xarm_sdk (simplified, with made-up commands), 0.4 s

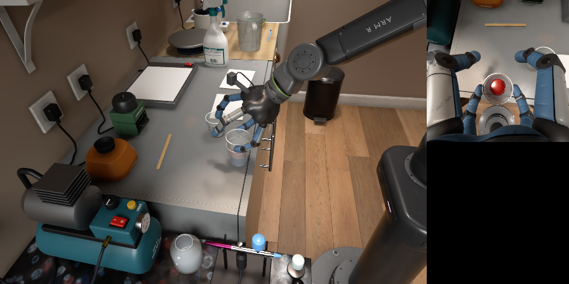R 556 58 108, 68 6 -73, -44 -76 -47, 83, tips 0 -50 147, 49 0 147, 0 49 146, -50 0 147. Camera 434 614 567, 22 -72 -66, -97 -23 -7
arm.set_servo_cartesian([555.8, 58.3, 107.9, -147.1, -29.3, -47.5])
arm.set_gripper_position(472)
arm.move_thumb(0.0, -50.0, 146.6)
arm.move_index(49.3, 0.0, 146.5)
arm.move_middle(0.2, 49.4, 146.2)
arm.move_ring(-50.0, -0.3, 146.8)

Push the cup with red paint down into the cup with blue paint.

arm.set_servo_cartesian([555.8, 58.2, 105.3, -147.1, -29.2, -47.4])
arm.set_gripper_position(458)
arm.move_thumb(0.0, -49.8, 146.6)
arm.move_index(49.7, 0.0, 146.6)
arm.move_middle(-2.4, 46.8, 146.6)
arm.move_ring(-46.5, 2.0, 146.6)
